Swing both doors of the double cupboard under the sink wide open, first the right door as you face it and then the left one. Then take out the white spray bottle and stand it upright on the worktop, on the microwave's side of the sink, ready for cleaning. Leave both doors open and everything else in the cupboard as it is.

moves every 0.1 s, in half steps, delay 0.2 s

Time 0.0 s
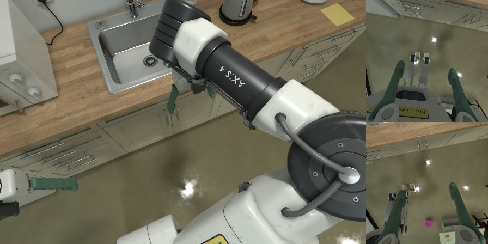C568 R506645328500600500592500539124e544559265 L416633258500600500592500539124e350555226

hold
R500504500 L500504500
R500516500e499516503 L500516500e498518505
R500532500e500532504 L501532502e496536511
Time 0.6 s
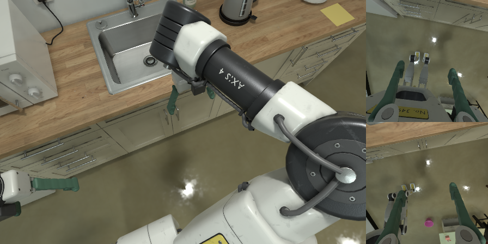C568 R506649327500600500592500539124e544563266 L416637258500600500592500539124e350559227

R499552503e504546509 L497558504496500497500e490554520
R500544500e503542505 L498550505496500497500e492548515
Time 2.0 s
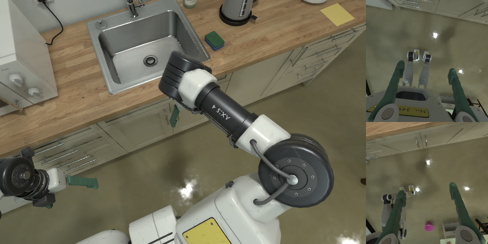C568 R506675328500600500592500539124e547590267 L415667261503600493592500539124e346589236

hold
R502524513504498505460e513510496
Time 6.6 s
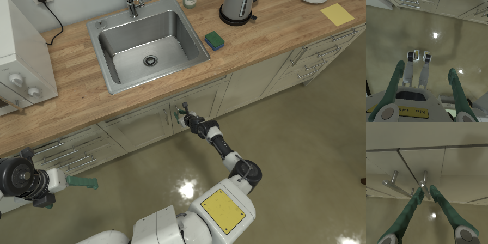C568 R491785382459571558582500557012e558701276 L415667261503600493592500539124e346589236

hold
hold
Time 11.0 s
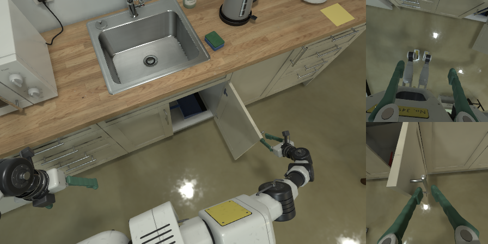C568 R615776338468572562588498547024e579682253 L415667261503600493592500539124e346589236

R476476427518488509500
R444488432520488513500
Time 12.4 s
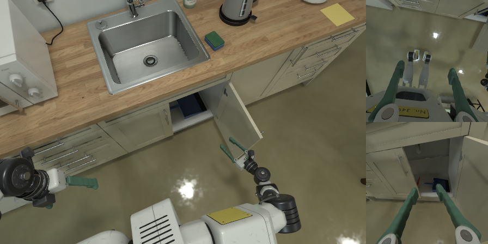C568 R554778335445531578582502557052e579686247 L415667261503600493592500539124e346589236

R400502536504504505500
R399500534504504503500
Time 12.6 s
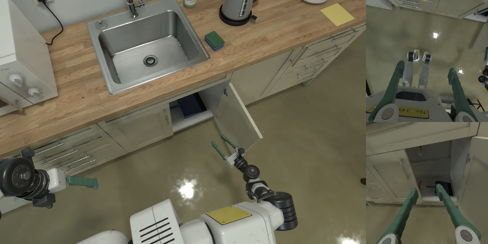C568 R543778339446528579583501556052e578688248 L415667261503600493592500539124e346589236

R399500534503504501500
R398498532501506502500
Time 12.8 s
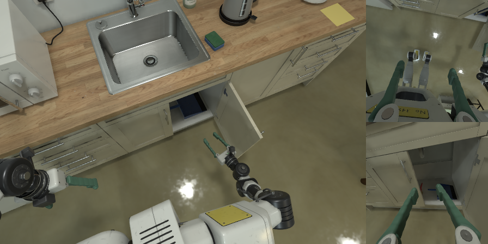C568 R532778343447526581584501554052e577690249 L415667261503600493592500539124e346589236

R398494532501506502500
R398492532500506500500
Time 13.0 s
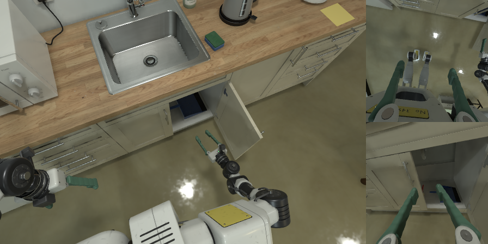C568 R520778346449525582585502552052e576693250 L415667261503600493592500539124e346589236

R400490531499506498500
R399490530499506498500e476536519
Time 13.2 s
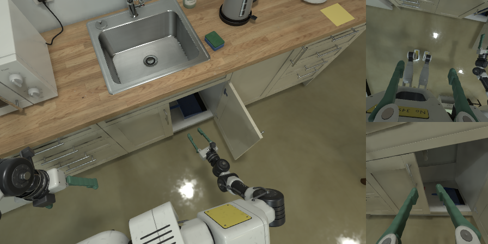C568 R509777350451524584586502550052e573697250 L415667261503600493592500539124e346589236

R398488528499506498500
R402488532499506498500
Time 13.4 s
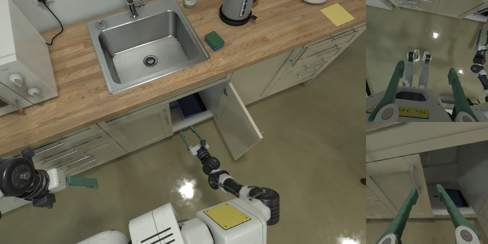C568 R498776353453525585588501548052e571702252 L415667261503600493592500539124e346589236

R419500548499504498500
R439514567
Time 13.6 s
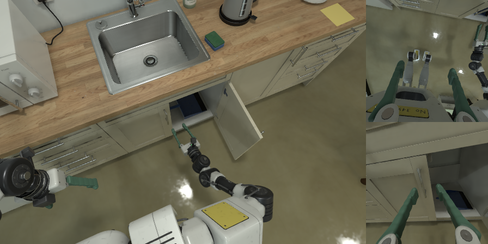C568 R487775356455525586589500546052e567707254 L415667261503600493592500539124e346589236

R460520573
R472520565
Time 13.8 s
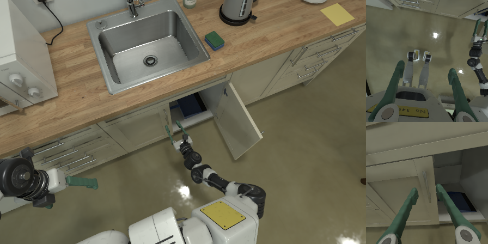C568 R480776363456525586589500545052e561713256 L415667261503600493592500539124e346589236

R478516551
R482510536
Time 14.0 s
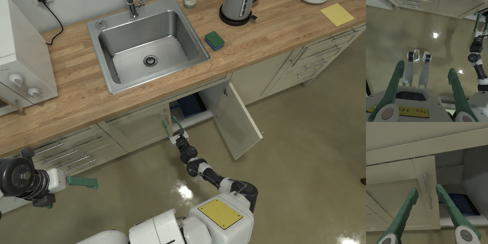C568 R477779371456525586589500545052e556717259 L415667261503600493592500539124e346589236

R491504518
hold
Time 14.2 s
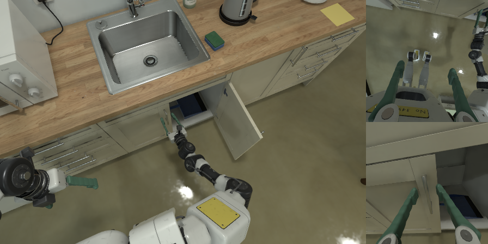C568 R474780375456525586589500545052e552720261 L415667261503600493592500539124e346589236

hold
R500500500499500498460
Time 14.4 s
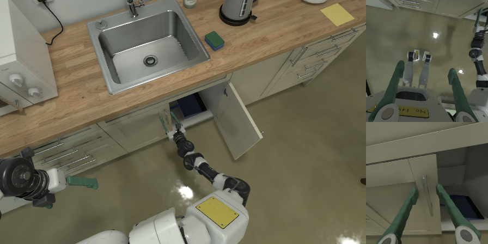C568 R474780376456525586589500546052e552720262 L415667261503600493592500539124e346589236

R500500500499500498460
R500500500500500500460
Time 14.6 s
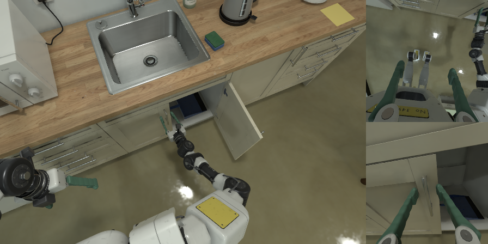C568 R474780376456526586589500546052e552720262 L415667261503600493592500539124e346589236

R500500500500500500460
R500500500500500500460
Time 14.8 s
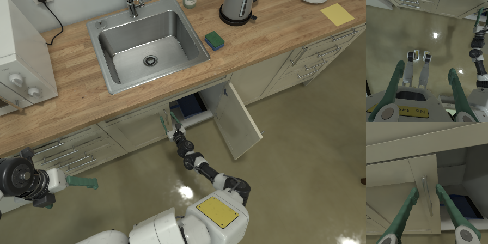C568 R474780376456526586589500546040e552719262 L415667261503600493592500539124e346589236

hold
hold
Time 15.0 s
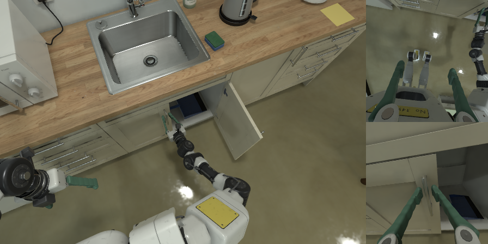C568 R474780376456526586589500546012e552719262 L415667261503600493592500539124e346589236

hold
hold
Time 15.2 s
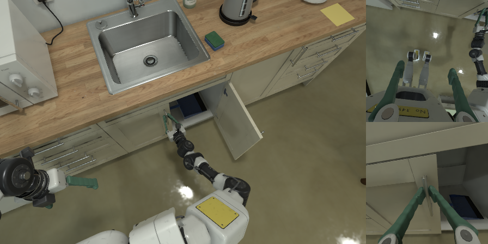C568 R474780376456526586589500546010e552719262 L415667261503600493592500539124e346589236

hold
R505502482501502502500e506496495
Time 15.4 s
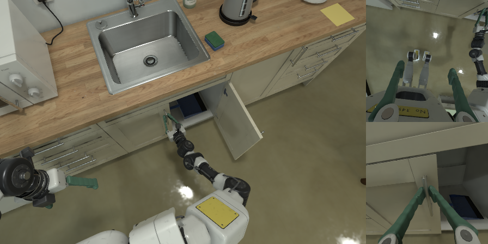C568 R474780376456526586589500546010e552719262 L415667261503600493592500539124e346589236

R510504462501504502500
R515506439501504502500
